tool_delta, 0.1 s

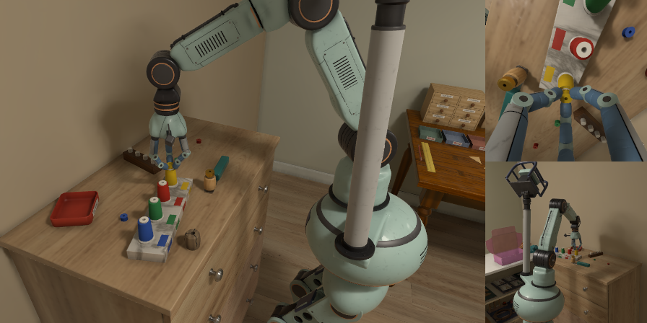R -166 466 732, -1 100 0, -96 -1 27, 13, tips 0 -15 146, 13 7 146, -13 7 146. Base. Camera 563, 3 52 85, 100 -6 0

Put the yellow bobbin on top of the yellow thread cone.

R500500500500500500504t500497500i503502500m497502500 B500500500
